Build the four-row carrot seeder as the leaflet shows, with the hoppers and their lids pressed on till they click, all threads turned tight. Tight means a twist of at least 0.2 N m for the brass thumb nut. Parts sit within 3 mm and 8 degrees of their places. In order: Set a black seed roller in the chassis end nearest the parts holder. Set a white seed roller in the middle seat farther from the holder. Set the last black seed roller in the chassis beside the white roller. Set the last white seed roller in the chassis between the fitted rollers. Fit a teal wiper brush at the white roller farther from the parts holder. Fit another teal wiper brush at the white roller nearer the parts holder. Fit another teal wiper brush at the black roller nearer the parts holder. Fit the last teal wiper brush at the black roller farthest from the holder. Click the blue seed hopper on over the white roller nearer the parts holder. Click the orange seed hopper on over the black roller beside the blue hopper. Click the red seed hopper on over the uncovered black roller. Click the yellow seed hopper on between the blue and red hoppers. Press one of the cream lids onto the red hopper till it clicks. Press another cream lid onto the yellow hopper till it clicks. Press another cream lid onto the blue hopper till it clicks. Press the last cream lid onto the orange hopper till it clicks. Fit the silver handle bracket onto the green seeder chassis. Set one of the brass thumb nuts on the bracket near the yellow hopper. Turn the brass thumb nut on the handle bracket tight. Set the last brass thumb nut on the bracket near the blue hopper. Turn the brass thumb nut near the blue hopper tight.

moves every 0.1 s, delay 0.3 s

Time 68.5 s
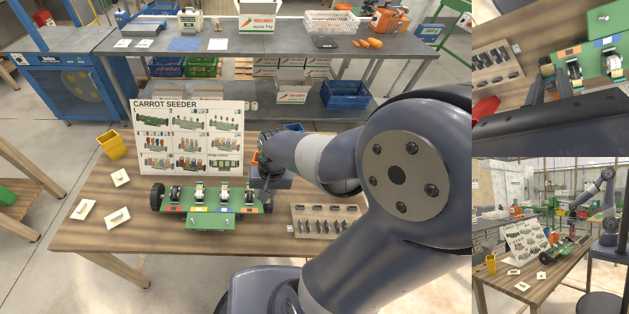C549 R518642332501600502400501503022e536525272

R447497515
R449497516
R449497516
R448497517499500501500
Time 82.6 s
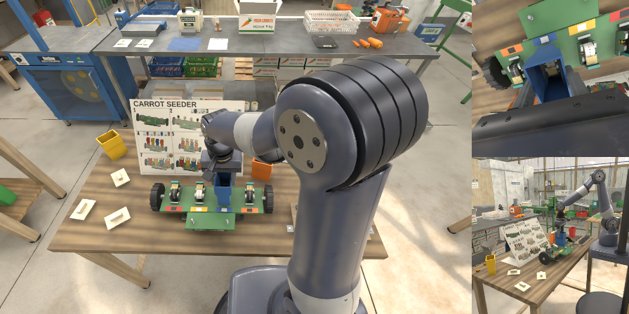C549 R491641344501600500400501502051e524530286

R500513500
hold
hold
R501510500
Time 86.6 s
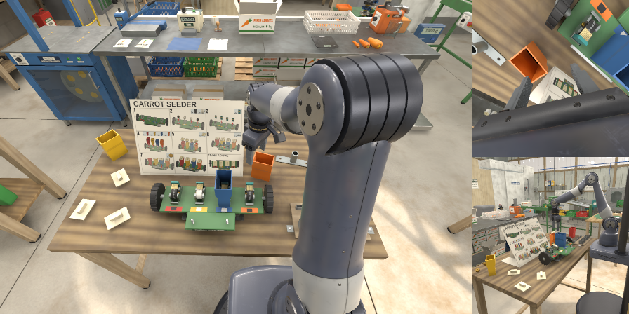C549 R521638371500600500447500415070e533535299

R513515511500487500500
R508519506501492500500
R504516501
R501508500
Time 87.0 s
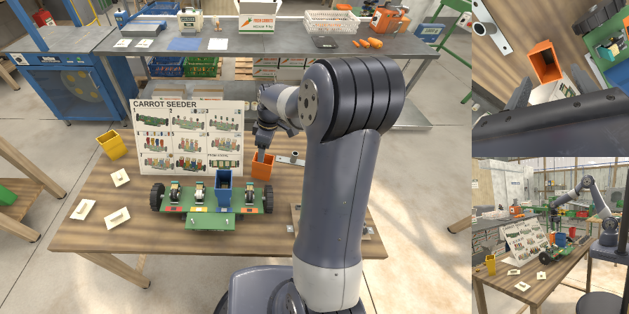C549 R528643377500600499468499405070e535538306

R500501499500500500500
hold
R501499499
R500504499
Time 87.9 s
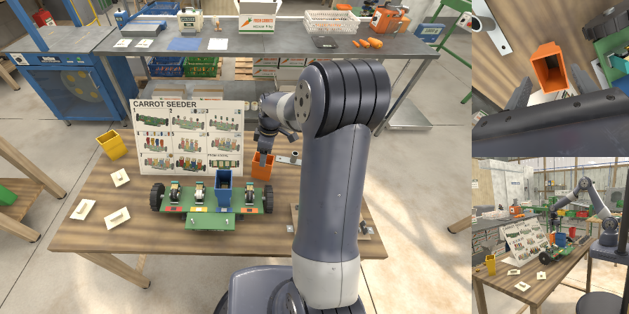C549 R527652377500600499470499405070e535542311

hold
hold
R501499499500500500460
R501499499500500500460
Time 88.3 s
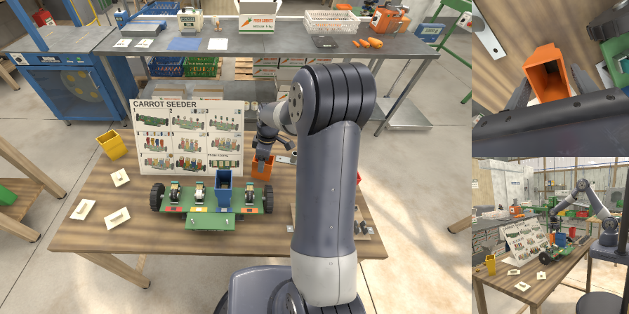C549 R527658377500600499469500405070e534544314

R501499499501500500460
R500499499501500500460
R500499499500500500490
R500499499500500500490
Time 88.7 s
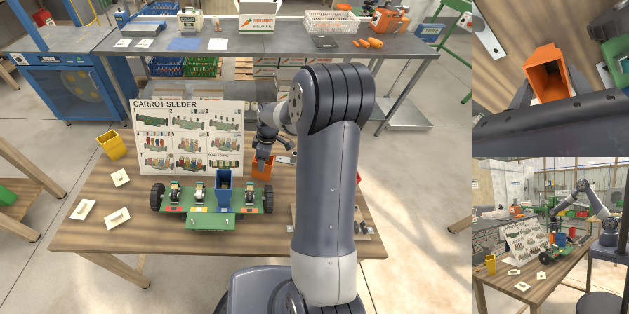C549 R527658377500600500469500405052e534544314

R501499499500500500490
hold
hold
hold
hold
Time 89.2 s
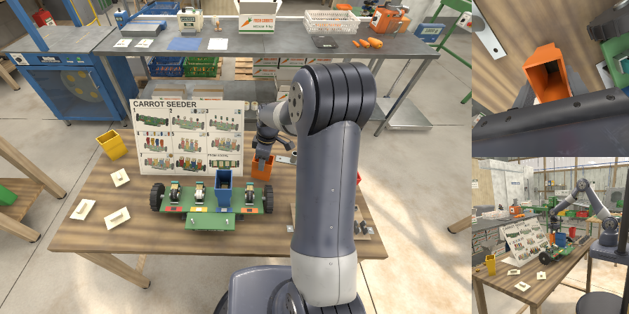C549 R527658377500600500469500405051e534543313

hold
hold
hold
R500499499
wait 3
R500490499
R500479499
R500465498500501500500
R500455497500502500500
R498454493500507500500
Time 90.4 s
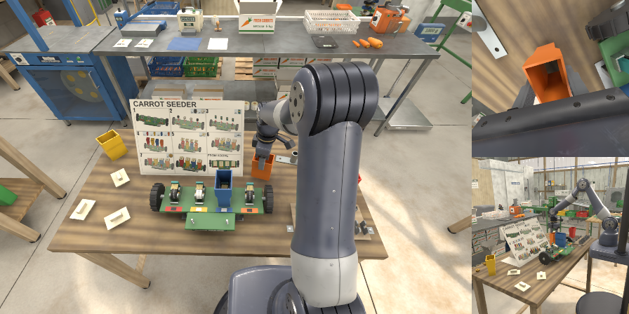C549 R527654377500600500469500405051e534542311

R496460489500512500500
R495473485500515500500
R494485484500516500500
R494491484500517500500
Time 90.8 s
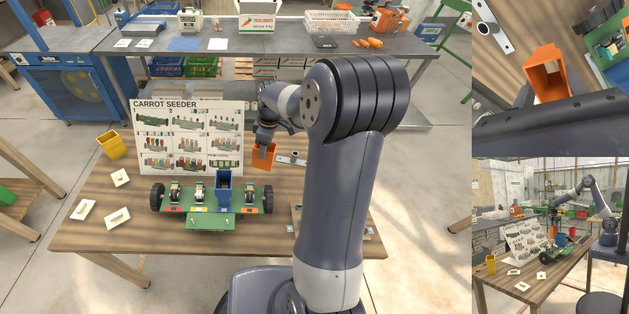C549 R526635375500600500459500409051e535535301

R494491484500517500500
R494491484500517500500
R494492484499517500500
R494492484500517500500
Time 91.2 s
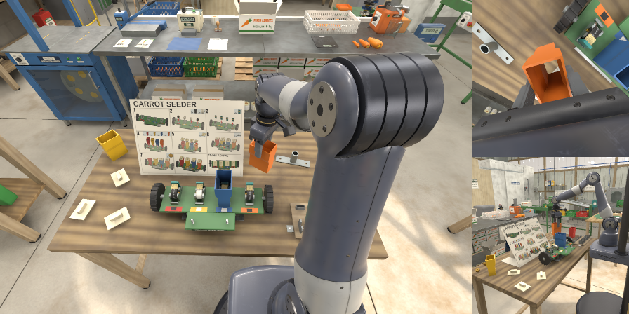C549 R523630368500600500437500422051e535532293

R494492483500518500500
R494491484500517500500
R494491484500517500500
R494492484500517500500
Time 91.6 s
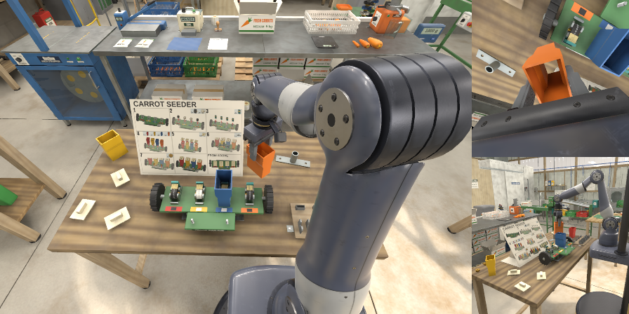C549 R520627361500600500419500441051e535529287

R494492484500517500500
R494492484500517500500
R494492484500517500500
R495491484500518500500
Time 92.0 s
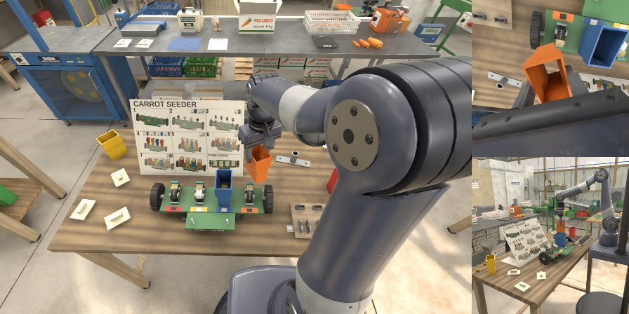C549 R517623354500600500406500465051e535527280

R495493484499517500500
R495502486500514500500
R496512489500511500500
R498518493500507501500
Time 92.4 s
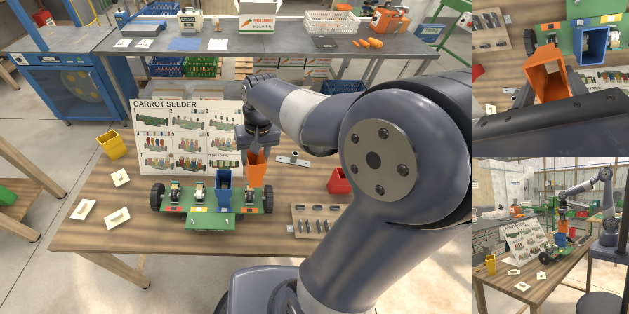C549 R514620347500600500400500491051e536526273

R499519497500503501500
R500511499
R501503500
hold
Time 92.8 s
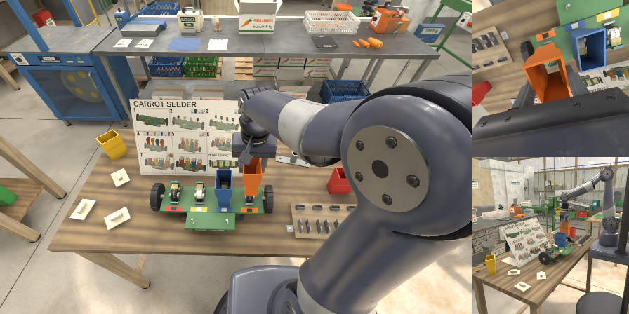C549 R513627344500600500400500502051e535526274

hold
R501507500
R501514500
R501518500
R501519500
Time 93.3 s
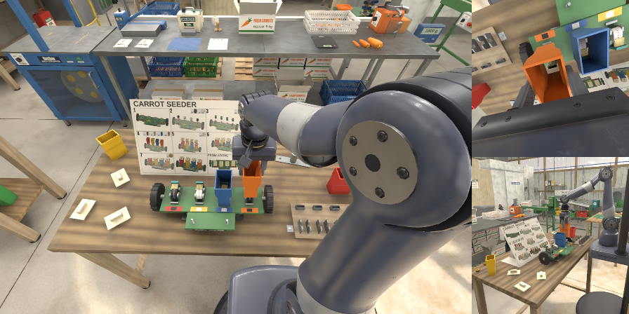C549 R513628344500600500400500502051e535526275

R501518500
R500516499500500500500
R500510497
R501503496
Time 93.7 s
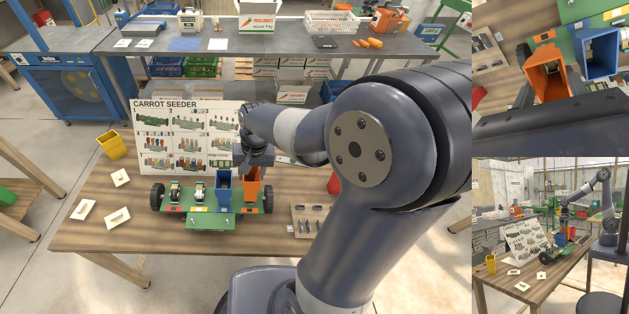C549 R513636344500600500400500502051e534527280

R501503497
R501506499
R501509500
R501510500
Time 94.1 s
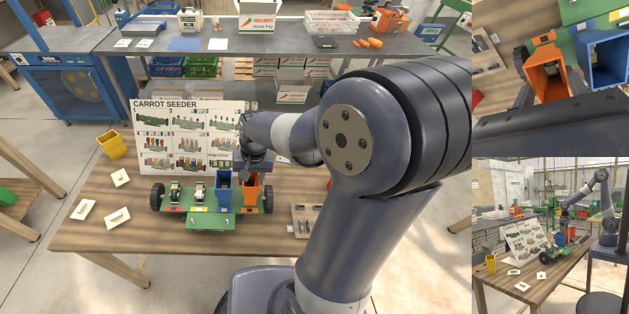C549 R513640343500600500400500502051e533528281

R501510500
R501513501
hold
hold
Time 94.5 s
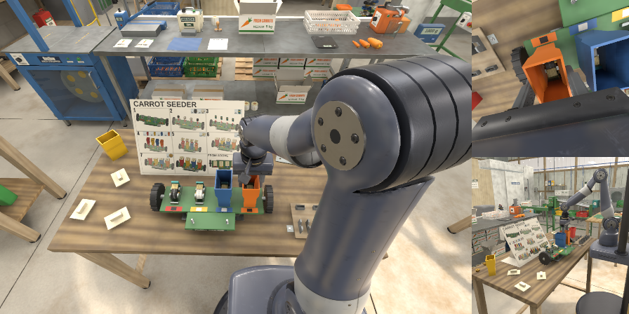C549 R513643344499600500400499502051e532528284

R501510501
R501506501
R501502501
R501498501
R501497501
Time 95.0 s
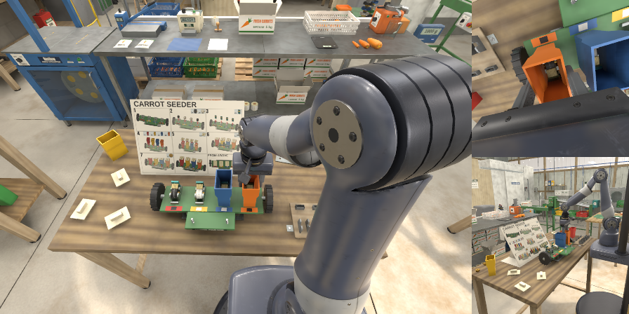C549 R513643344499600500400499502051e532528284

hold
hold
R501497501499500499513
hold
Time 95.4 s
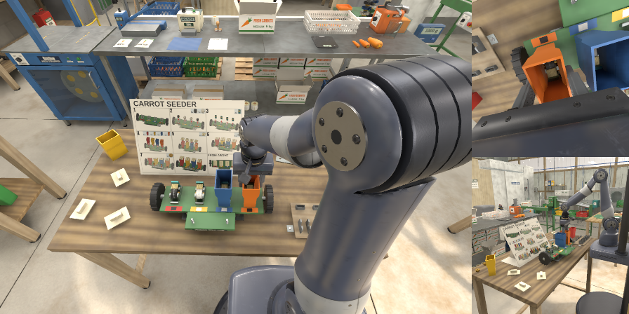C549 R513643343499600500400499502051e533528283

hold
R500500499500500500500
R500495499
R501485500
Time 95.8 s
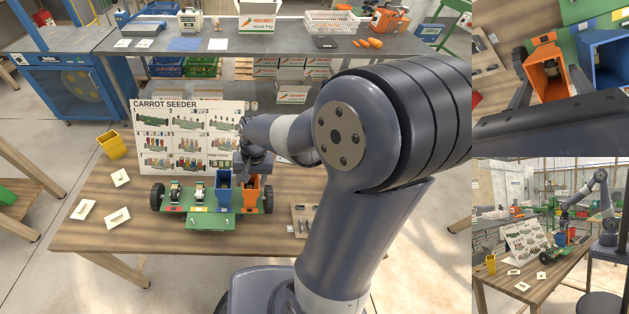C549 R513642344500600499400500502064e532528283

R503473500500501500500
R506462501500503500500
R513466502500507500500
R523484504500512500500
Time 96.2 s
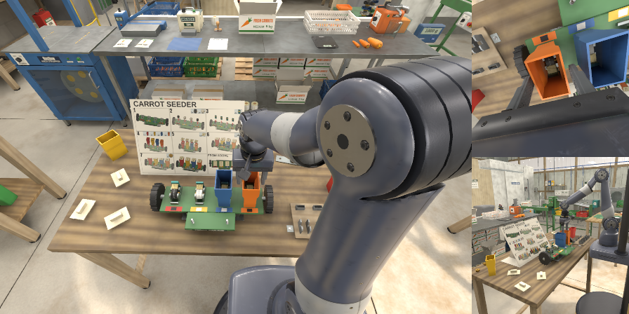C549 R513636344500600500400500503064e534527279

R531498505500515500506
R536504506500517500500
R536506506500518500500
R537507507500519499500
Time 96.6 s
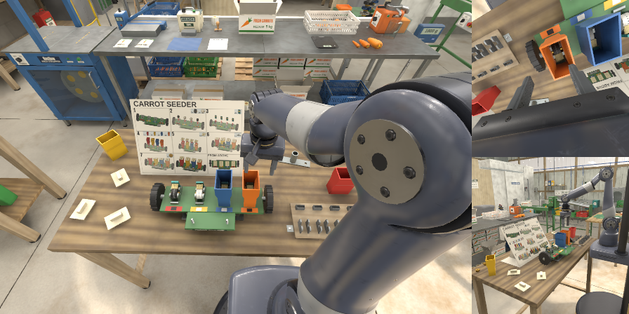C549 R522627346500600500402500519064e537526274

R536507507500518499500
R536506506500518499500
R536506506500518500500
R536506506500518500500
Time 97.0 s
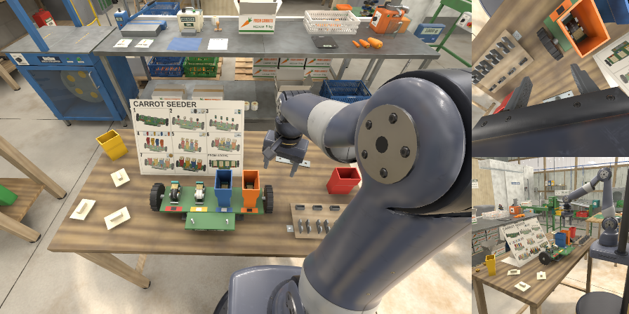C549 R538630349500600500411500545070e540526277

R536506507500518499500
R535506507500518499500
R536506506500518499500
R536506506501518499500
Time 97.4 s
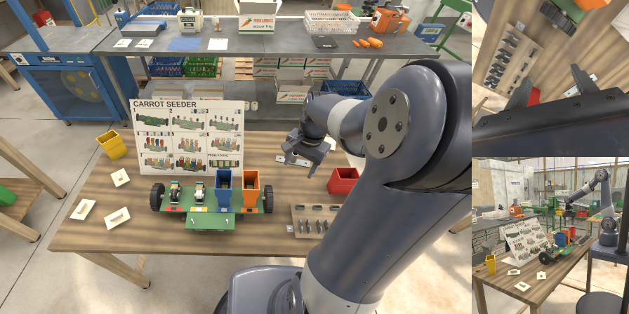C549 R554633351499600499427500568070e544528282

R535506507501518500500
R536506507500518500500
R536506506500518499500
R536506506500518499500
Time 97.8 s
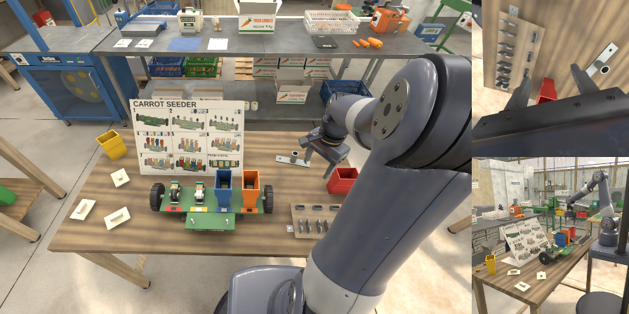C549 R570636354499600500449500586070e549530287

R536506506500518499500
R536507507500518499500
R534507506500517500500
R532509506500516500500
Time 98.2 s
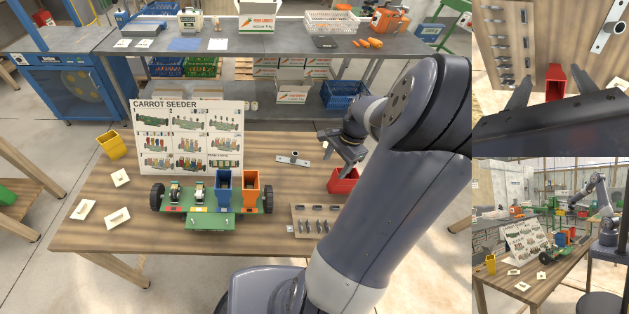C549 R586639357500600500475500597070e556533293

R524513504500513499500
R513518502501507499500
R505515500501503500500
R501507499
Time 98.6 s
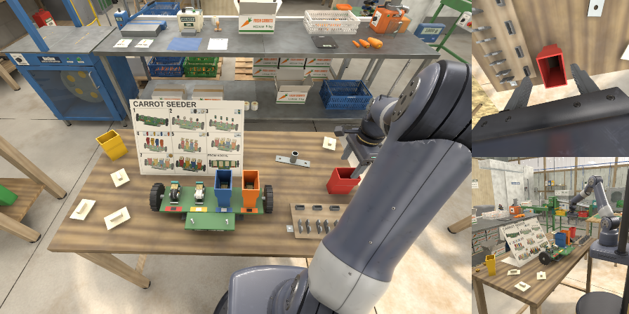C549 R600643360500600499499501600070e564538299

hold
hold
hold
R500499500
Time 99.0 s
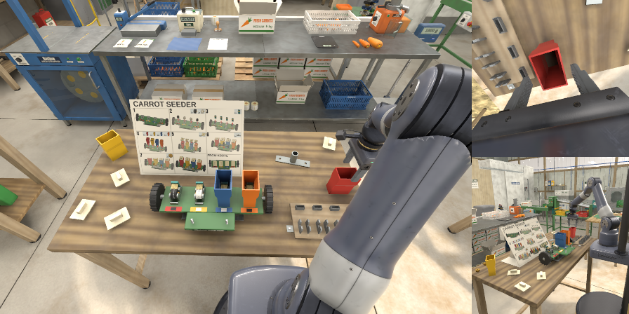C549 R601648360500600500502500600070e566539301

R500501500
R500510499
R500519499
R500523499
R500521499
R500513499500500499500
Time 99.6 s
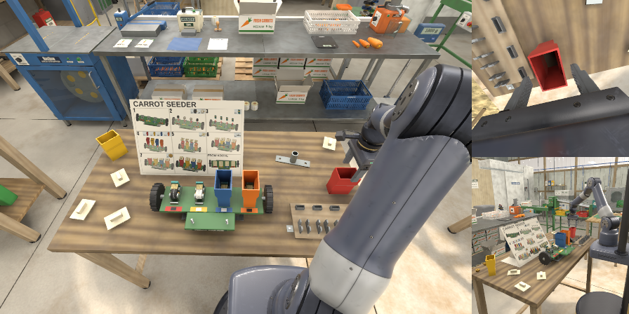C549 R601651360500600500501500600070e567541303

hold
hold
R500499500500500500460
R500499500500500500460
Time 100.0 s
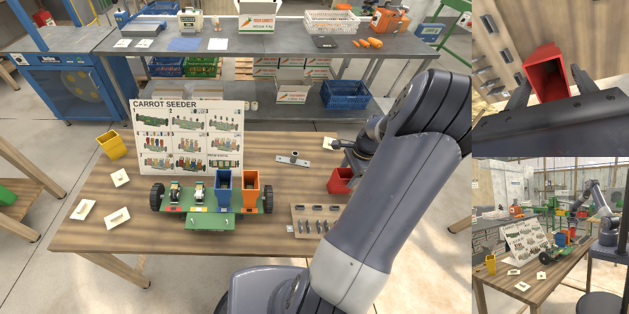C549 R601658360500600500501500600070e568543305

R499499499500500500460
R499499499500500500460
R500500499500500500490
R500500499500500500490
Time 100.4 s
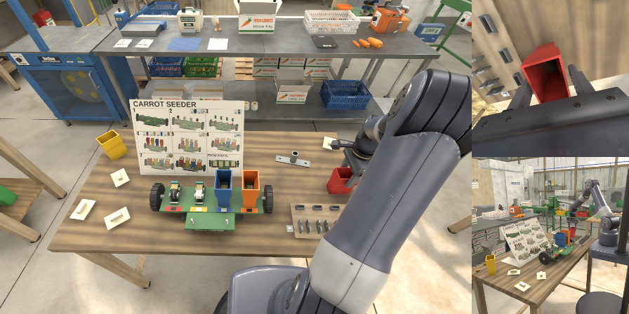C549 R601658360500600500501500600053e568543306

R500500499500500500490
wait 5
R500490499
R498479498
R488471493500497500500
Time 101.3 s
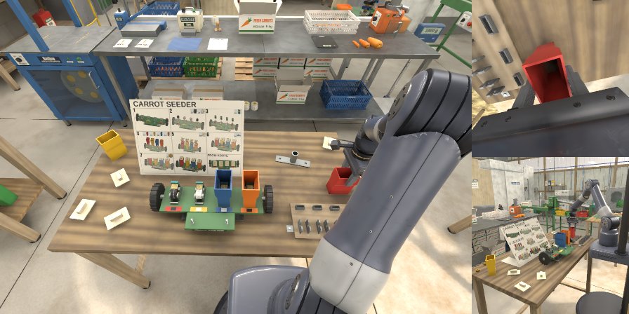C549 R601658360500600500501500600051e568543306

R476470486500493500500
R465477479500489500500
R457486475500487501500
R455490474500486501500
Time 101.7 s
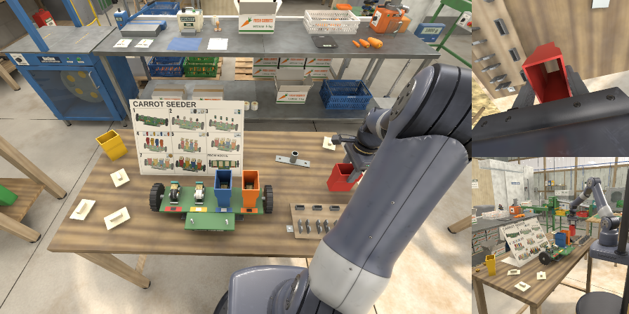C549 R596647357501600500496500600051e562537298

R455490473500486500500
R455491473500486500500
R455491474499486501500
R456491475499486501500
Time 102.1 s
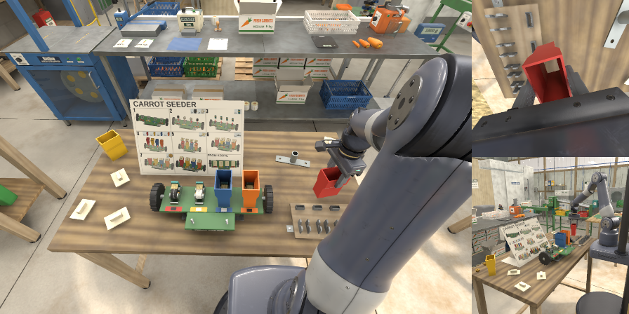C549 R576642346501600500476500597051e551529285

R456491474500486501500
R456490473500486501500
R456490474500486501500
R455491474500486500500
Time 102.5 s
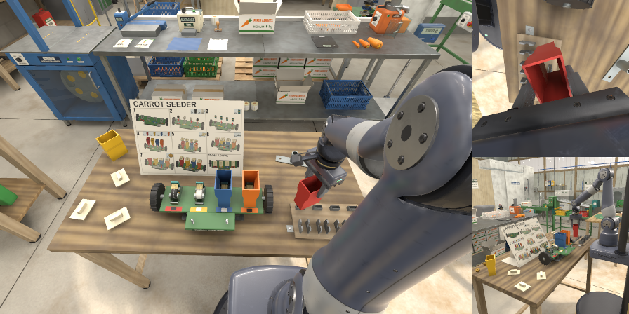C549 R556638335501600500455500589051e543525271

R456491475499487500500
R456491475499487501500
R455490475500486501500
R455490475500486501500
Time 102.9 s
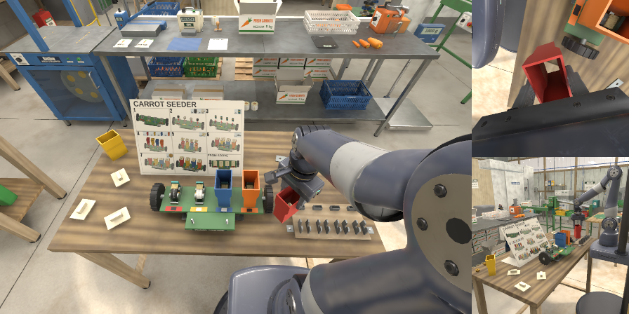C549 R536634324501600500437501578051e541524256

R455490477499486501500
R453490481499485501500
R450490488500485501500
R450490498499485501500
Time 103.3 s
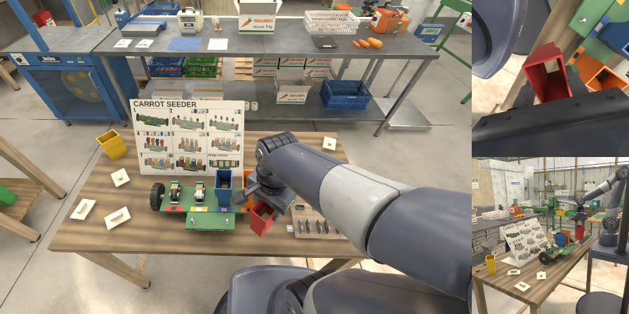C549 R516630313501600500422501563051e545525248

R449490507499485501500
R450491518500487501500
R454491525500488501500
R457492531500489500500
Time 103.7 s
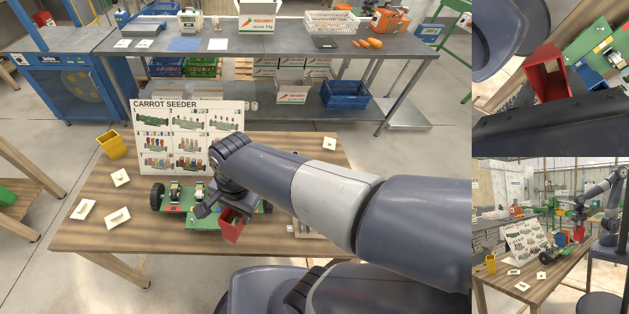C549 R494626310501600500410501543051e543524256

R459493534500489500500
R459493535500489501500
R460492535500489501500
R461492534500489501500
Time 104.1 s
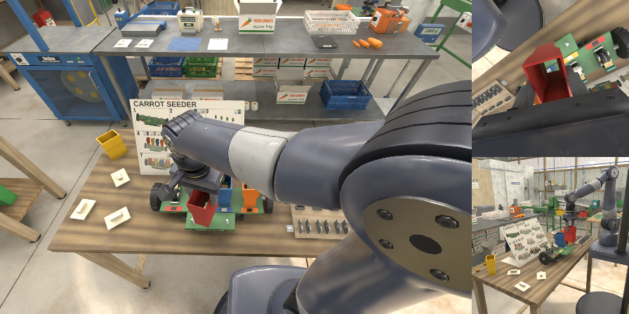C549 R475622323501600500404501526051e529526270

R462494532500490501500
R465502529500491501500
R471512525501492500500
R484518515501495500500
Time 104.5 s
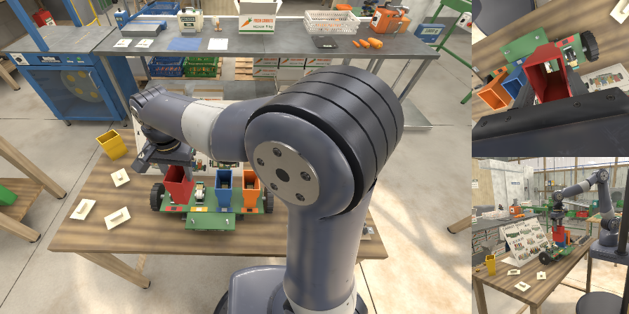C549 R457620338500600499401500510051e515532283

R494519505
R500511500
hold
hold
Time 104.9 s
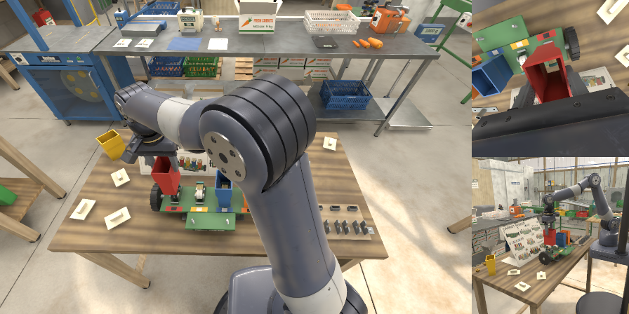C549 R449627345501600500400501502051e506538291

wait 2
R501507500
R501514501
R501518501
R501519500
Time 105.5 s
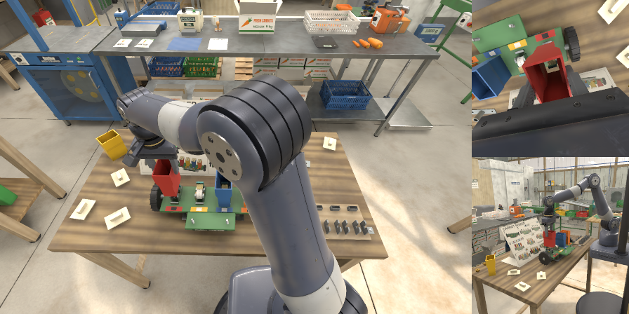C549 R449628345500600500400500502051e506538291

R501519499
R501516499
R501510498
R501503496
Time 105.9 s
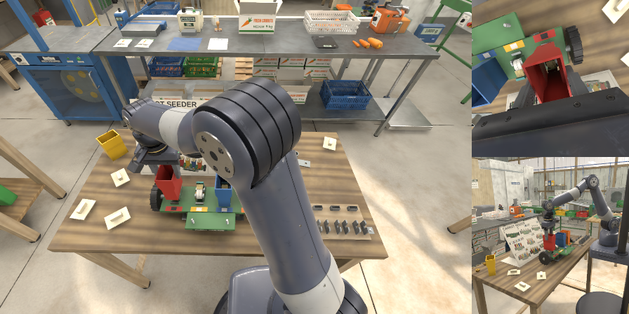C549 R449636346500600500400500502051e504540293

R501502497
R501505499
R501508500
R501510500
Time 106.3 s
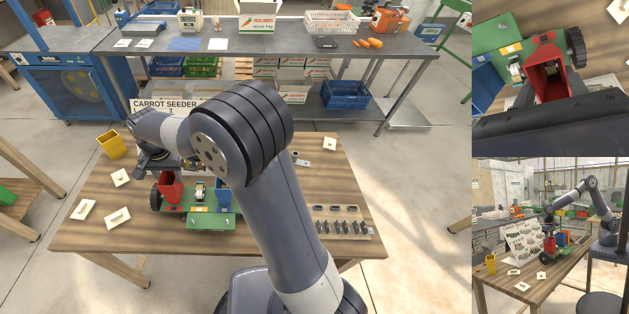C549 R449641345500600500400500502051e503541294

R501511500
R501514500
R500514500
hold
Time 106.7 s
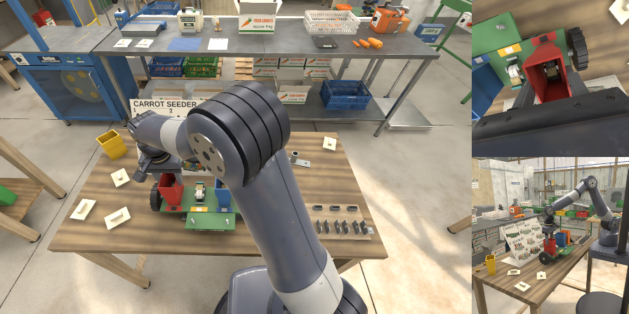C549 R449643345500600500400500503051e502542295

hold
R500510500
R500506500
R500502500
R500498500
R500497500
